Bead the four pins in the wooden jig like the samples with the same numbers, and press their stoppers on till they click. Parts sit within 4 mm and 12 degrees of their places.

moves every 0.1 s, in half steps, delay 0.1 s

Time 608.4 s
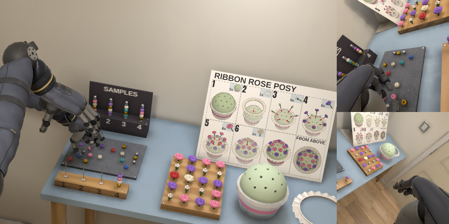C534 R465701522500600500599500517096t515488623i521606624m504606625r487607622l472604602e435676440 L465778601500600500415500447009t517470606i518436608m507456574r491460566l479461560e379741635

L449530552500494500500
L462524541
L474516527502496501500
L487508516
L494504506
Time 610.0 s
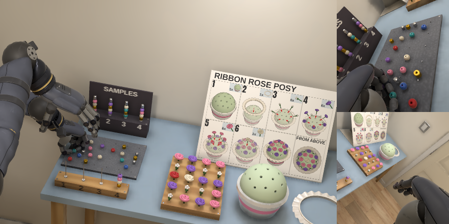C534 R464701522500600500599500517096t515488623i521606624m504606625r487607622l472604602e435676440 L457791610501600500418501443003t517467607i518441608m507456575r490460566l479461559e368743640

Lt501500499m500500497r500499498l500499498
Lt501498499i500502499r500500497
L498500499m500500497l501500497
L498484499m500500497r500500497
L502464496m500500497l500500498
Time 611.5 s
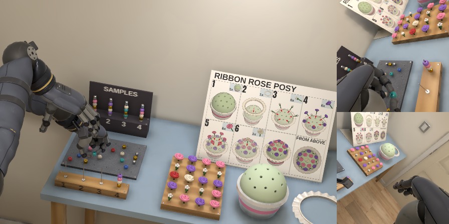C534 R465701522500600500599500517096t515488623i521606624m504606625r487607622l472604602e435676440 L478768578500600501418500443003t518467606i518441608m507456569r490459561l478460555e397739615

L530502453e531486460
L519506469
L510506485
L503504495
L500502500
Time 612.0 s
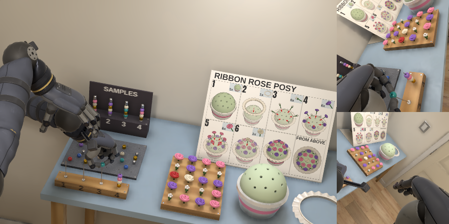C534 R465701522500600500599500517096t515488623i521606624m504606625r487607622l472604602e435676440 L483769570500600501418500443003t518467606i518441608m507456569r490459561l478460555e402737608

hold
hold
L499506502
L498510504
L499514502
L499518502
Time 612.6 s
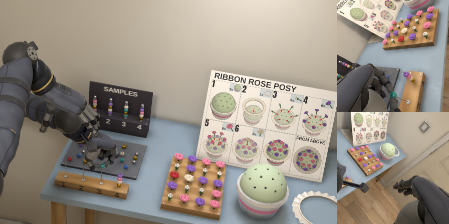C534 R465701522500600500599500517096t515488623i521606624m504606625r487607622l472604602e435676440 L483772571500600500418500443003t518467606i518441608m507456569r490459561l478460555e401738608

L498534499
L500548500
L500556500
L500554500t499499499
L498536499t500499500i500501500
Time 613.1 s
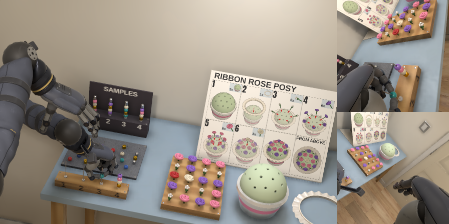C534 R465701522500600500599500517096t515488623i521606624m504606625r487607622l472604602e435676440 L483784571500600500418500443003t518467606i518441608m507456569r490459561l478460555e398741607

L498518499t500501500i500499500
Lt501503501i500498500
Lt500502500
hold
Li500498500m500500502r500500502l500500501
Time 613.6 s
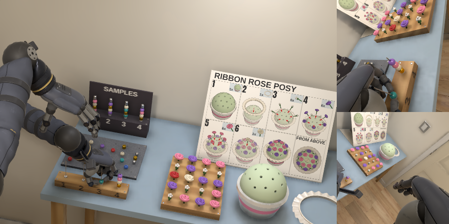C534 R465701522500600500599500517096t515488623i521606624m504606625r487607622l472604602e435676440 L483786571500600500418500443006t518469606i518439608m507456569r490459561l478460555e398742606

L500496500t500501500i500497500m500500504l501501502
L500478500500506500500r500501503l501501503
L500456500500510500500m499500503r500500502
L500430500500514500500r500500502l500500502e513478525
L501418507499518502500m500500501r500500502
L510434537499520502500m500500501
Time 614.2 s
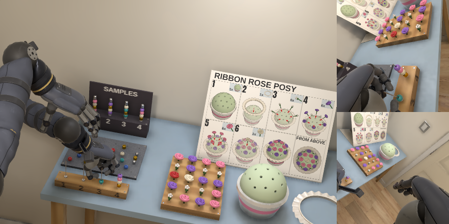C534 R465701522500600500599500517096t515488623i521606624m504606625r487607622l472604602e435676440 L483772571500600500412500452008t518470606i518436608m506456573r490460565l478461559e400738611

L519468570500520500500
L527500589500520500500
L527522597500520500500
L526532596498518499500
L525538593498518499500
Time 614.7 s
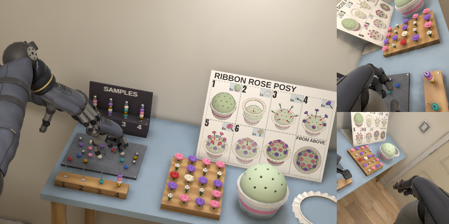C534 R465701522500600500599500517096t515488623i521606624m504606625r487607622l472604602e435676440 L488771591500600500406500467008t518470606i518436608m506456574r490460566l478461559e396734626

L525538593500520500500e484482546
L525538593500520500500
L525534589499518497500
L522530578499518497500
L514522558500516500500
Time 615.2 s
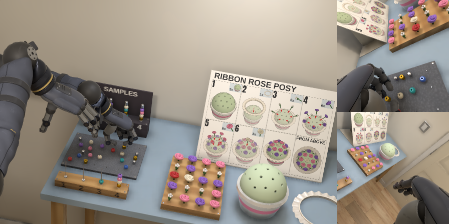C534 R465701522500600500599500517096t515488623i521606624m504606625r487607622l472604602e435676440 L495781615500600500401500484008t518470606i518436608m506456574r490460566l478461559e393730634

L510514537500512500500
L505508521501508498500
L503504511
L501502503500500500500
hold
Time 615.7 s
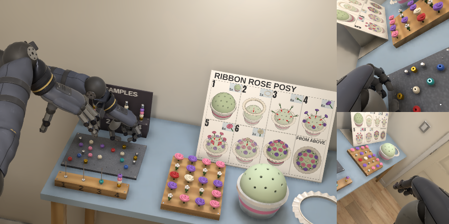C534 R465701522500600500599500517096t515488623i521606624m504606625r487607622l472604602e435676440 L497784622500600500400500493008t518470606i518436608m506456574r490460566l478461559e394729635

hold
hold
L503516495
L505532491t500499500
L504534493t500497499i500503499m500500499r500500499l501500499
L501522498t500497500i500503500m500500501r500500501l501500500
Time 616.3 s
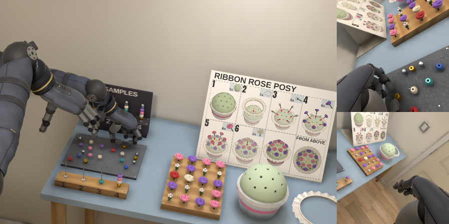C534 R465701522500600500599500517096t515488623i521606624m504606625r487607622l472604602e435676440 L498788621500600500400500492008t518470606i518436608m506456574r490460566l478461559e395730632

L499514502t500496500i500505500
Li500504500m500500501r500500501l500500501
Li500505500
L498502499t500502500i500501500
Lt500500499i500502499m500500498r500500498l500500499
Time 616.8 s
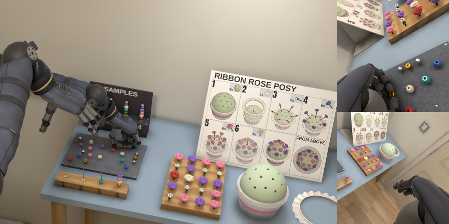C534 R465701522500600500599500517096t515488623i521606624m504606625r487607622l472604602e435676440 L498791621500600500400500492002t518466607i518441608m506457575r490460566l479461560e395731632

Li500501499m500500497r500500497l500500498
Lt500497499i500502499m500500497l501500497
L500502500m500500497r500500497
L500498500m500500497l501499498
L500480500500498500500r500499498
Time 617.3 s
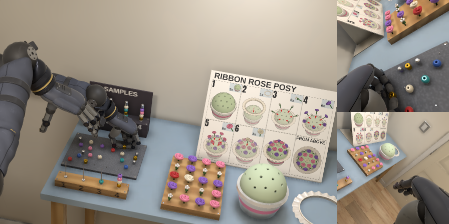C534 R465701522500600500599500517096t515488623i521606624m504606625r487607622l472604602e435676440 L498791621500600500400500492002t518466606i518442607m506457571r490460563l479461557e395731632

L498460495500494500500m500500498l500499499
L492446468500492500500r500499498
L482446440500490500500
L476454419500490500500
L473460408500490500500
